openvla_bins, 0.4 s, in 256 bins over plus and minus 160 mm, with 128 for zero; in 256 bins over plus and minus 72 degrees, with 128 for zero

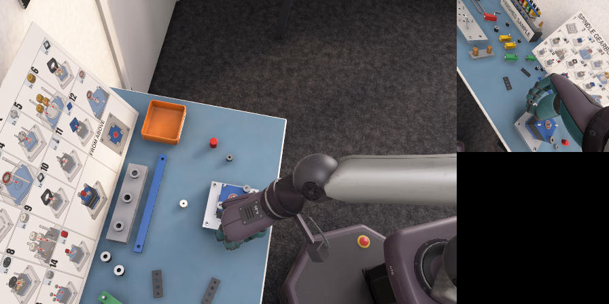R 23 167 803, -4 43 90, -96 22 -15, 7, tips 16 35 124, 24 57 125, 6 57 126, -10 43 56, -22 41 51. Base. Camera 925, 6 -42 -91

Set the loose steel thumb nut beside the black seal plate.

127 136 125 126 143 160 0 127 128 128 128 128 128 128 128 128 128 128 128 128 128 128 128 128 128
